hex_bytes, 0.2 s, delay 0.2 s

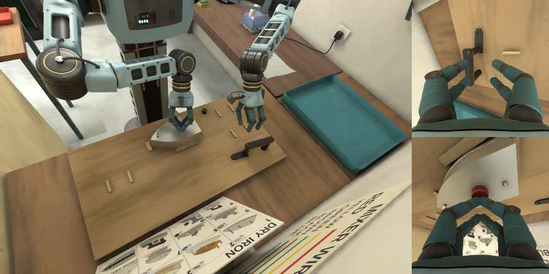R -14 602 436, 4 90 -43, 100 -2 6, 0, tips 18 -6 130, 19 5 130, -19 5 131, -19 -5 131. L 231 573 443, 16 90 -41, -33 44 84, 38, tips 19 27 131, 19 -27 131, -19 -27 131, -19 27 131. Base. Camera 1507, 11 83 54, 99 -13 0

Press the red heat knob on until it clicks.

8017FB808800800800FFF800800800800800800800800800800800800800800800800800800A93800800800800800800800800800800800800800800800
